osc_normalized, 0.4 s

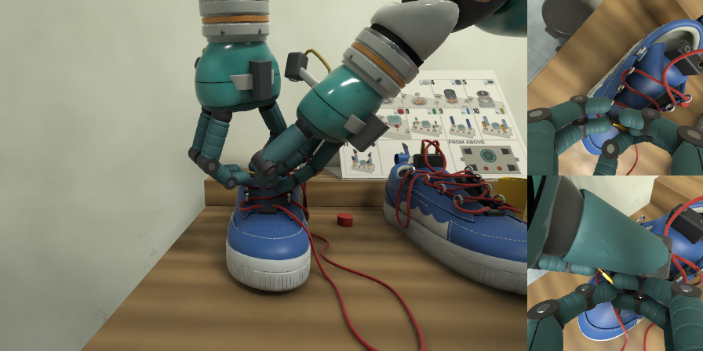R 461 -8 99, 37 56 -74, 80 -60 -5, 0, tips 0 -7 129, 12 6 131, -12 3 130. L 469 20 107, 38 -3 -93, 55 -80 25, 7, tips 0 12 129, 12 -12 131, -12 -12 130. Base. Head 0 10. Camera 188 0 158, 98 0 -17, 0 -100 0

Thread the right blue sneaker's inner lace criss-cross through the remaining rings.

[0.025, -0.062, 0.011, -0.133, 0.052, 0.000, 1.00, 0.000, 0.000, 0.000, 0.000, 0.000, 0.000, 0.000, 0.000, 0.000, 0.026, 0.075, 0.001, -0.120, -0.042, 0.041, 0.72, 0.000, 0.037, 0.000, 0.000, -0.029, -0.006, 0.000, -0.033, 0.000, 0.000, 0.000, 0.000, 0.000, 0.000]
